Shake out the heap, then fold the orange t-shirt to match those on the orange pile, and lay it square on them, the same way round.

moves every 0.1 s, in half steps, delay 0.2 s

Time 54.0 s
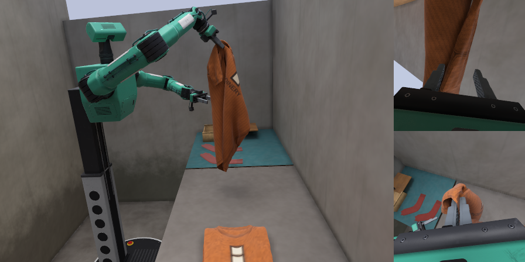C516 R538498639565570528540501408003e460491546 L520575671568518429572500569058e444555795

hold
hold
hold
hold
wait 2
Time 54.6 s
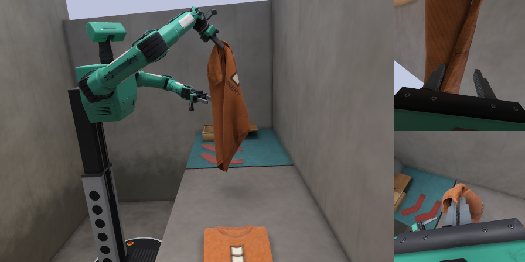C516 R538498639565570528540501408003e460491546 L520575671568518429572500569058e444555795

hold
hold
hold
hold
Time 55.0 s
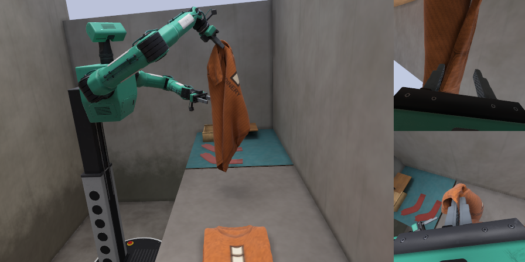C516 R538498639565570528540501408003e460491546 L520575671568518429572500569058e444555795

hold
L509502484498494499497
L520504470498490499500
L524506463500488500500
L525506464500488500500
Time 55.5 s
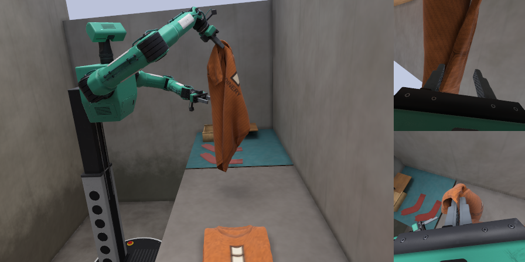C516 R538498639565570528540501408003e460491546 L520575671569518429572500570058e445557794

L524508465500488500500
R494496498 L523506467500488500500
L522506468500486500500
L520506470500488500497
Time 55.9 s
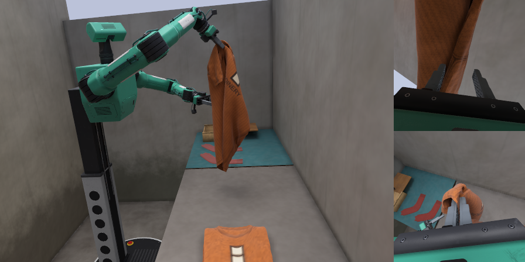C516 R538499639565570528540501408003e460491546 L527577663575517436565500576055e453563785

L512502479
L502498491501498498500
hold
L494498500
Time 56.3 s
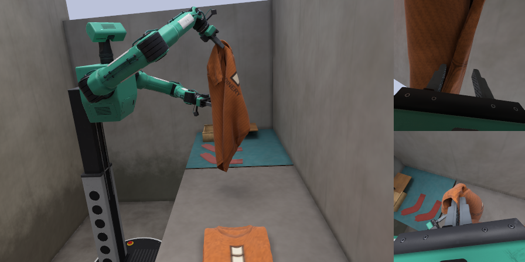C516 R538498638565570528540501408003e460491546 L532579657580517442559500581052e459567778

hold
hold
hold
hold
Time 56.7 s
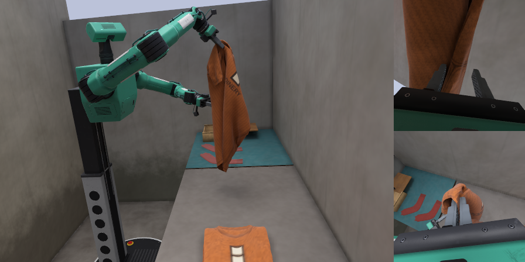C516 R537498639565570528540501408003e460491546 L532579657580517442559500581052e459567778

hold
L497498500
hold
L497498500
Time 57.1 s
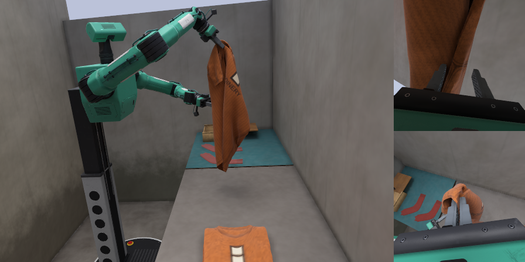C516 R538498638565570528540501408003e460491546 L532579657580517442559500581052e459567778

hold
hold
hold
hold
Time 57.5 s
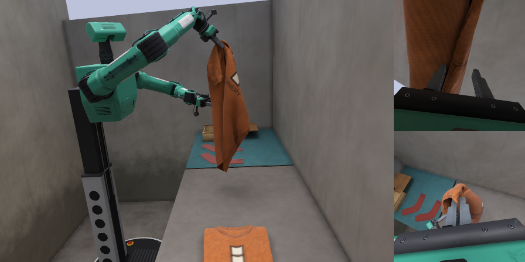C516 R538498639565570528540501408003e460491546 L532579657580517442559500581052e459567778

hold
hold
hold
hold
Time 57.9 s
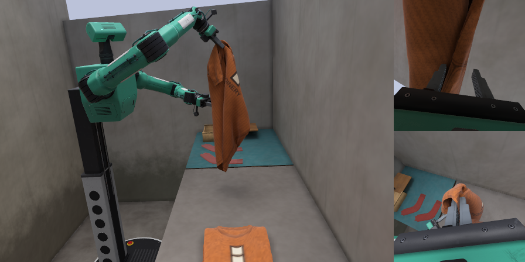C516 R538498639565570528540501408003e460491546 L532579657580517442559500581052e459567778

hold
L506500492
L516504485500500500497
L520506480
L520506480
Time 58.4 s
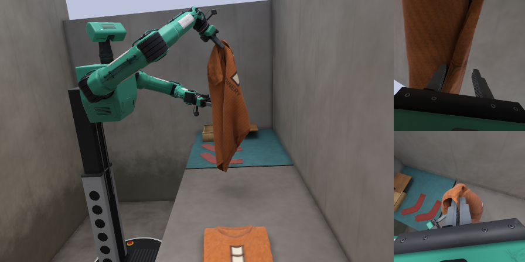C516 R537498639565570528540501408003e460491546 L533579657580517442559500581052e460567777

L520504480
L517504483
L508500488
hold
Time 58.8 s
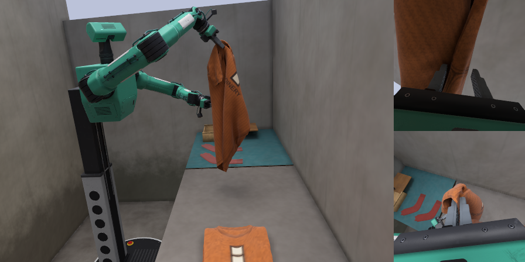C516 R538498638565570528540501408003e460491546 L538581653580517442559500581049e463569773

L497498500
hold
hold
hold
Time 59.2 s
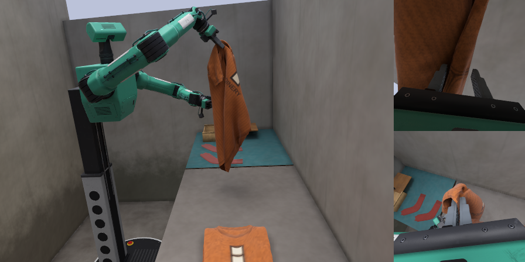C516 R538498638565570529540501408003e460491546 L539581651580517442559500581049e464569771

L496498499500500500460
L496498499498500499460
L496498499498500499460
L497498500500500500490
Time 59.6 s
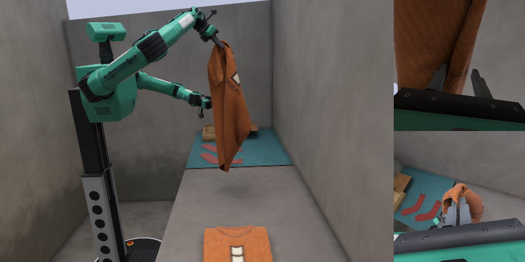C516 R538498638565570528540501408003e460491546 L539581651580517442559500581046e464569771

L498496499500500500495
hold
L497498497500500500494
L496498499500500500495
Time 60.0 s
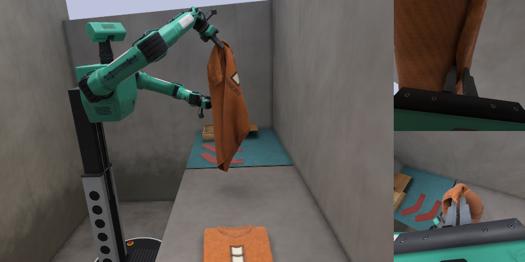C516 R538498639565570528540501408003e460491546 L539581652580517442559500581013e464569771

hold
L497498500
hold
hold
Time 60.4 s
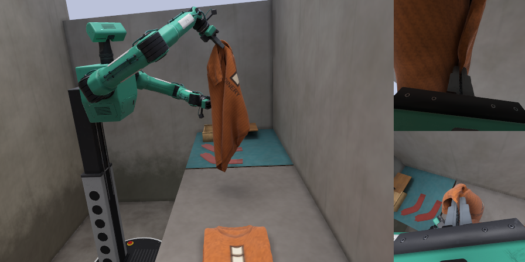C516 R538498638565570529540501408003e460491546 L539581651580517442559500581003e464569771

hold
hold
hold
hold
hold
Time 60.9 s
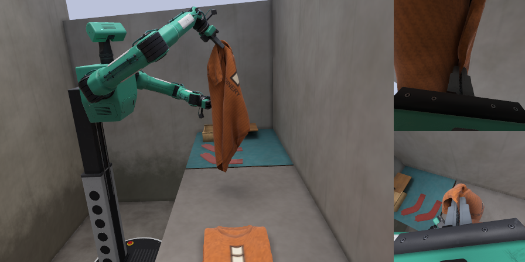C516 R538498638565570528540501408003e460491546 L539581651580517442559500581003e464569771

hold
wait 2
R495498493497498497500 L496496507504502501500
R495500488494494498500 L497492516508504499500
R493502484494492498500 L497490521511506499500
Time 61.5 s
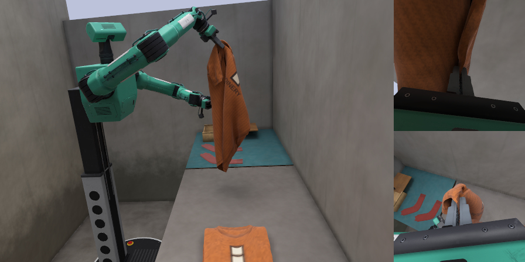C516 R538498638565570528540501408003e460491546 L539581652580517442559500581003e464569771

R494502482493492496500 L499492523514506499500
R494502479491490498500 L501490527514508499500
R494504476490488497500 L501488530516508500500
R494504474488488495500 L500484534517510499500
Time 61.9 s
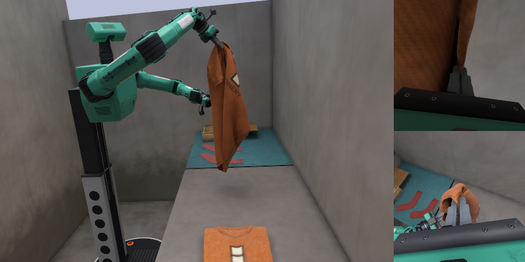C516 R537499635565571529545494411003e459492543 L539580657577522441562492578003e463562776

R494504474488486495500 L500480534520510498500
R492506472487484497500 L500478534521510500500
R492506469487484497500 L500474534523512498500
R493506468485484496500e490506478 L500468534523512498500
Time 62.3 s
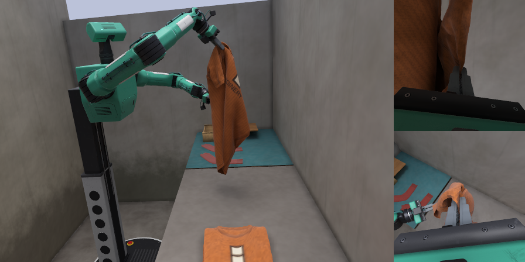C516 R537501630564571529554486417003e457494539 L540576664573529439567482572003e461550782

R493506465485484496500 L500462534524512499500
R493506465485482496500 L498456533525512498500e492406506
R491508464484482494500 L500452531525512498500e489404504
R491506464484482494500 L499448528527514499500
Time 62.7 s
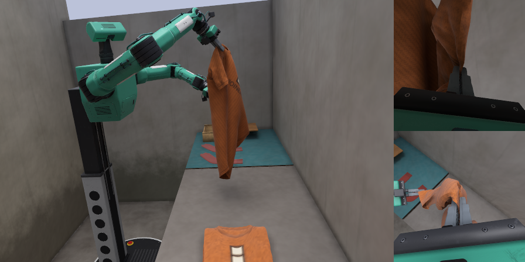C516 R536503623562573529563476427003e455495534 L541569672568539438573469561003e459532786

R493506465485482493500 L499446526526514501500
R493506471488484495500 L499454517521510500500
R494502476490488497500 L498460509517508499500
R496502480491490498500 L497468503514508499500e494414466
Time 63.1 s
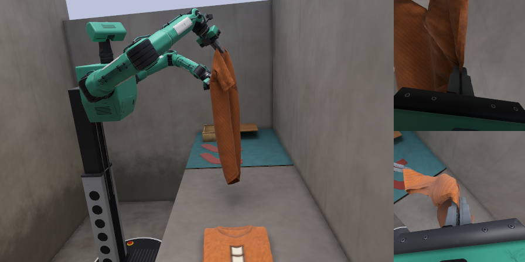C516 R535505616561573529571465439003e452498529 L542559679562549440578459547003e455509787

R496504483491490498500 L496468505511508499500e489376438
R495506475488488495500 L498470506511504499500e485378432
R492506467487484494500 L497480503507500498500e492432457
R491502477 L494494498
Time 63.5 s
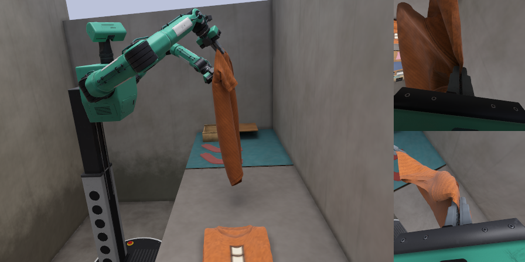C516 R535506612560574529575460448003e450499526 L542552681560554441580454538003e452488779

hold
hold
hold
hold
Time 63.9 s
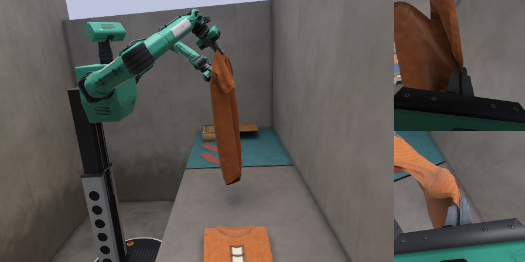C516 R534507608560574530577456455003e448501524 L542550680560556442580452537003e450480775

L494498498501500498500
hold
hold
hold
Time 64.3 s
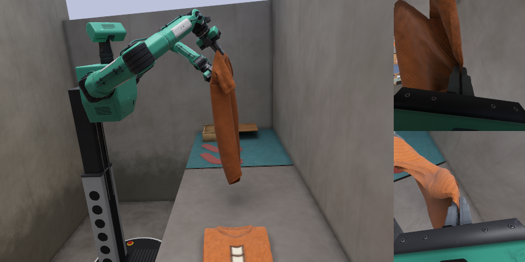C516 R534507608560575529577456455003e448501524 L542550681560555443579452537003e451480775

R496498502
hold
hold
hold
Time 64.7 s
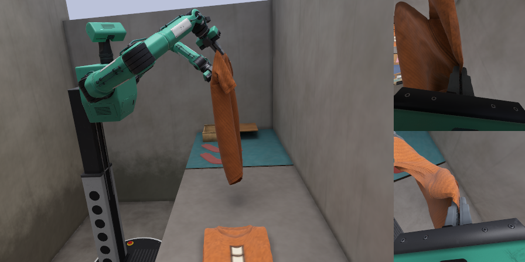C516 R534507608560575529577456455003e448501524 L542550681560555443580452537003e451481775

hold
hold
hold
hold
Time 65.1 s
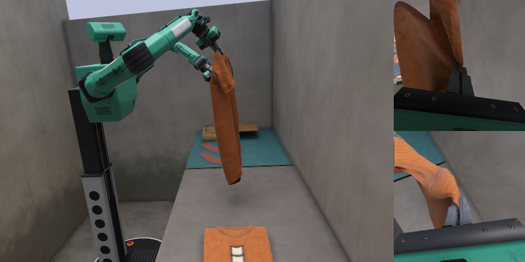C516 R534507609560575529577456455003e448501524 L542550681560555443580452537003e451481775

hold
hold
hold
hold
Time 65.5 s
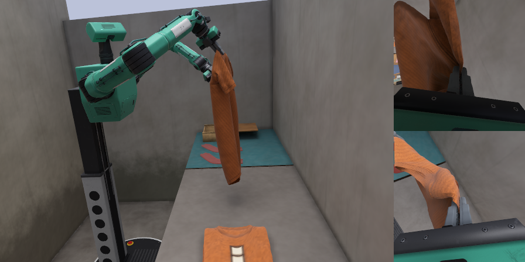C516 R534507609560575529577456455003e448501524 L542551681560555443580452537003e451481775

hold
hold
hold
hold
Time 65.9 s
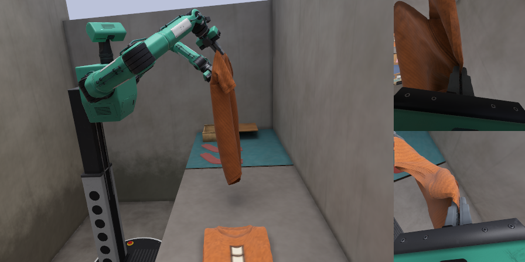C516 R534507608560575529577456455003e448501524 L542550681560555443580452537003e451481775

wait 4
R497498495498496499500 L497490497484504497500
R496500492496494499500 L495480496468506494500e501558543
R496500492496496499500 L496476499464508493500e499566544
R495500493494496498500 L494476500468510491500e498552533
R495500493494494498500 L496476499472512492500e501534517
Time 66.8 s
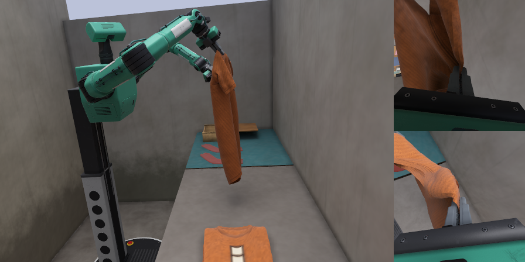C516 R534507607560575530578455456003e448501523 L542549680560550438580454539003e450487780

R495500490496494499500 L494474495477512493500e504522508
R496500486497496497500 L495476493481514494500e507512501
R495500485497496497500 L497474495484516494500e508506496
R495500488496494499500 L495476496488518492500e509500492
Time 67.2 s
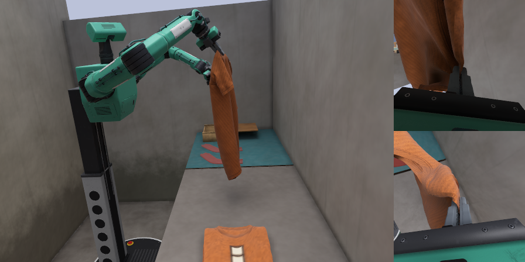C516 R534508606559575529579453462003e447501522 L542544680556529423581460543003e449495786

R495500490496494499500 L495476496492518494500e512496489
R496500492496496499500 L495474496495518496500e512490486
R495500490496496499500 L495476496498518496500e513490485
R496500489497494497500 L495476496504518495500e513486482
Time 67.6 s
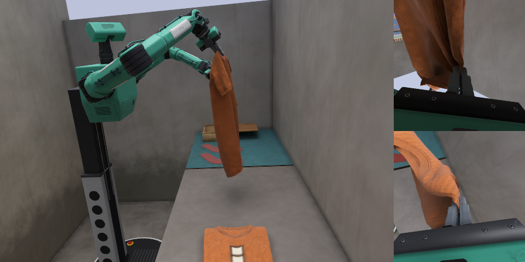C516 R533508604559575529580451466003e446502521 L542539679547519414584460537003e450496786

R496500489497494497500 L495476496507518495500e512480479
R495500488496496499500 L497476495510516498500e511476478
R493500489496496499500 L497474495513514498500e511474475
R495500490496494499500 L495474496515514497500e509470474
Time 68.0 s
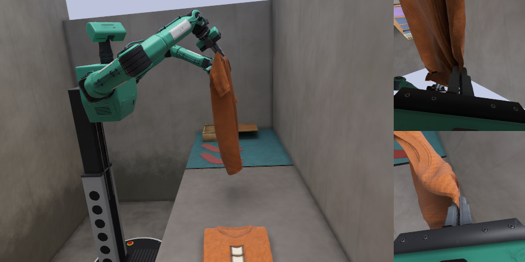C516 R534509602559576529581449470003e446503520 L542534679537519409587458526003e451492783

R495500490494494498500 L495474496520512498500e508468472
R496500489495496496500 L497474497523510498500e506466471
R496500489497496497500 L497476497525508498500e504462467
R495500490496494499500 L497476495527506499500e504460464
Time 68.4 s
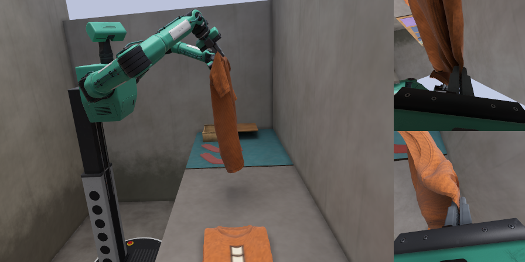C516 R533509600558576529581447475003e445503519 L541529678526530408588454510003e451486779

R495500490496494499500 L495474493528502498500e500456463
R495500490496496499500 L495476496529500496500e496454462
R495500490496496499500 L494476498529498496500e492452459
R495500490497494497500 L495474496529494496500e491450455
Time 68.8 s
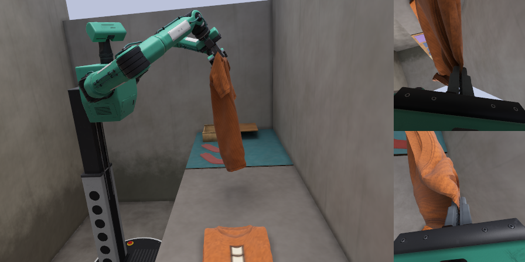C516 R533510598558576529582446480003e444504518 L542524677523547415588452497003e450477773

R495500490497494497500 L497474497531490495500e489454457
R496500489496496499500 L497476497531486495500e488460461
R498500490496496499500 L495474496531484492500e487462463
R496500492494494498500 L495474496529482491500e484462463
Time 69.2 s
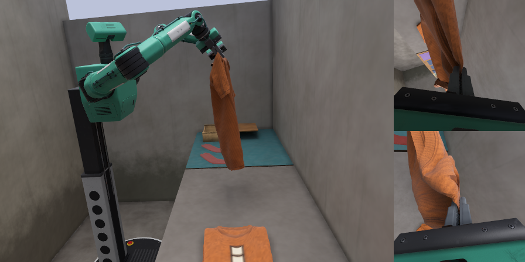C516 R533510596558576529582445484003e443504517 L541520677526562426587451490003e447466765

R495500493494494498500 L497476497526480488500e484464463
R495500493496496499500 L496476499524478487500e483466462
R495500493497496497500 L496476499520478486500e483470464
R497498495498496499500 L496484499512486489500e494484476
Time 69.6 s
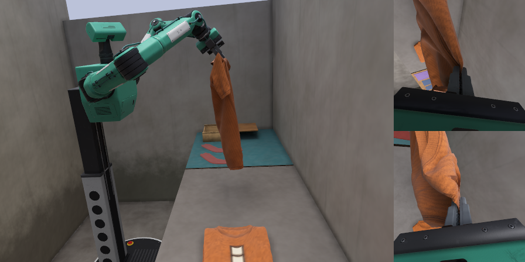C516 R533511594557577528582443490003e442505516 L541514676541575448584447490003e442457757

L497492500
R497498503
L499500504
hold
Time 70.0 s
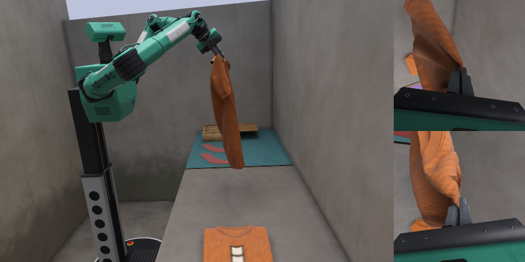C516 R532511592557577529582443492003e442505515 L541511675551576461581442493003e438453753

hold
R494496500 L493496502
R496496502 L493496502
hold
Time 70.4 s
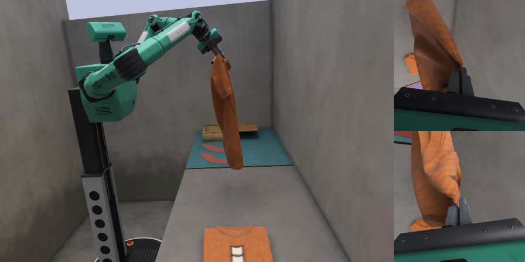C516 R533511593557577529582443492003e442505515 L541511676551576460581442493003e438453753

L496498502
hold
hold
hold
